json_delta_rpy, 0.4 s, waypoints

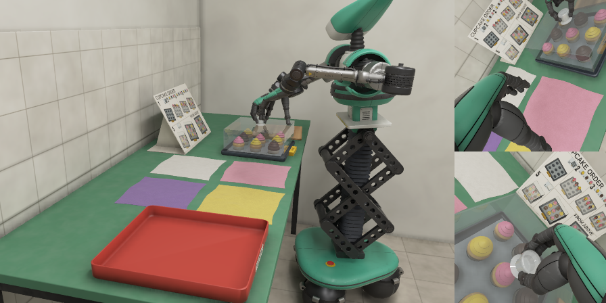R 453 18 145, 4 -1 -100, 100 7 4, 20, tips 15 24 124, 25 60 126, 6 59 126, -10 43 56, -22 42 51. L 396 370 233, -1 1 -100, -70 72 1, 96, tips 15 12 123, 21 -106 124, 4 -106 125, -13 -107 122, -28 -104 102. Base. Camera 490 1905 585, 6 -95 -30, -100 -7 2

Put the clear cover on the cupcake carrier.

{"right": {"position": {"x": -0.8, "y": 0.0, "z": -14.9}, "rotation": {"roll": -0.4, "pitch": -0.9, "yaw": 0.0}, "grip": 0.05, "thumb": {"thumb_x": 2.3, "thumb_y": 19.2, "thumb_z": -5.1}, "index": {"index_x": -3.7, "index_y": -16.0, "index_z": -6.6}, "middle": {"middle_x": -0.2, "middle_y": -5.0, "middle_z": -2.1}, "ring": {"ring_x": -0.2, "ring_y": 0.3, "ring_z": -0.2}, "little": {"little_x": 0.4, "little_y": 0.0, "little_z": 0.0}}, "left": {"position": {"x": -0.2, "y": -0.2, "z": 0.2}}, "base": {"forward": -0.1, "left": 0.1, "turn_left": 0.0}}
